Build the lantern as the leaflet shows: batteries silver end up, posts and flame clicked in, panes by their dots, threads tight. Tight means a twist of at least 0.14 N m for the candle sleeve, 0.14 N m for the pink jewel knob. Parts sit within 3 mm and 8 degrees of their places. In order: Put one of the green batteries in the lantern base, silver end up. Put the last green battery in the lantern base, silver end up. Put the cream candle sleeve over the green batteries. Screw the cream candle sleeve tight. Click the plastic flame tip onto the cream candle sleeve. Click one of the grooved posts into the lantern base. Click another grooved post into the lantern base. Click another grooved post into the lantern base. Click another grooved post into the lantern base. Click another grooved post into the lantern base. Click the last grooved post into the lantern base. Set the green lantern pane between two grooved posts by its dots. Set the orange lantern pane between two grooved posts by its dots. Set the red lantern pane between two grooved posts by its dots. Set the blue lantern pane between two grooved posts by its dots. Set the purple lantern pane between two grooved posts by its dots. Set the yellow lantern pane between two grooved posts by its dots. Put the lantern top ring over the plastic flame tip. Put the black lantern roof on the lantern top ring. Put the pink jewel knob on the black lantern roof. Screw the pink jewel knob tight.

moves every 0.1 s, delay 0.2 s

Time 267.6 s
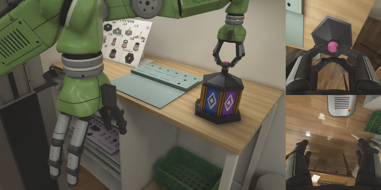C529 R476573329500600500545500589126t518426647i518574647m482574647r482426647e407538348 L576574448500600500577500437023t518518646i518479646m482496640r482505641e500519441

L495501507500553501500e498502503
L497501507500546500500t500473486i500540478m500524485r500476484e498497503
L498501504500528500500t500490497i500515495m500509496r500491496
L498500501500510501500t500501500i500500501m500500501r500500501
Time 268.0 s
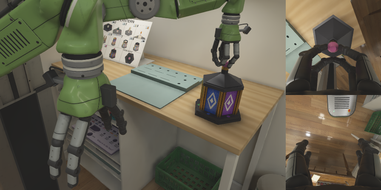C529 R476573329500600500545500589126t518426647i518574647m482574647r482426647e407538348 L575574452501600500505500400023t518518646i518479646m482496640r482505641e498519442

L499500500t500501500i500499500m500499500r500501500
L499500500t500502499i500499499m500499499r500501499
Lt500502500i500499500m500499499r500501499
L498498500t500505500i500496500m500492501r500508501
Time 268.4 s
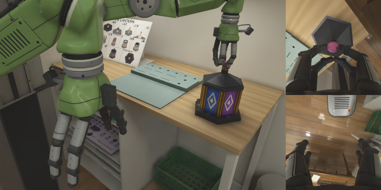C529 R476573329500600500545500589126t518426647i518574647m482574647r482426647e407538348 L575574452500600500502500400029t518521646i518477646m482493641r482508642e498519442

L498497500t500506500i500494500m500486504r500513503
L498497499500497499500t500504500i500496500m500485504r500514504
L499498497500483499500i500499500m500488504r500511504
L500499494500467500500i500501500m500493502r500507502
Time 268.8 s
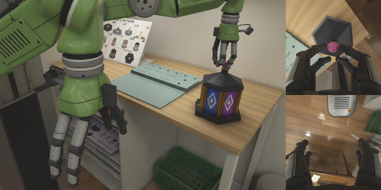C529 R476573329500600500545500589126t518426647i518574647m482574647r482426647e407538348 L574574452500600500503500400039t518526646i518472647m482482644r482519644e498519442

L502499493500454500500m500496501
L504499493500447500500i500501500
L505499494500443499500r500501500
L506499495500442499500m500499500
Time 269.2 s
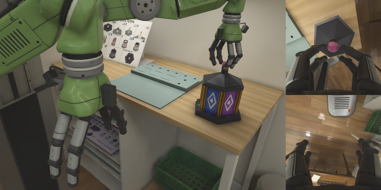C529 R476573329500600500545500589126t518426647i518574647m482574647r482426647e407538348 L576574449500600500562500421038t518527646i518473647m482475646r482526646e500522441

L507499496500443500500
L507499498500443500500
L507499500500443499500
L507499502500442499500
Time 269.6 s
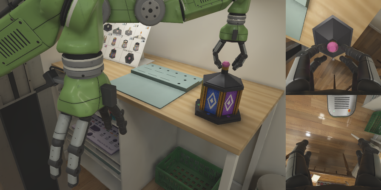C529 R476573329500600500545500589126t518426647i518574647m482574647r482426647e407538348 L579574448500600500600500495038t518527646i518473647m482474646r482526646e504525441

L506498505500442499500
L505498506500442500500
L504499507500443500500
L502499508500443499500
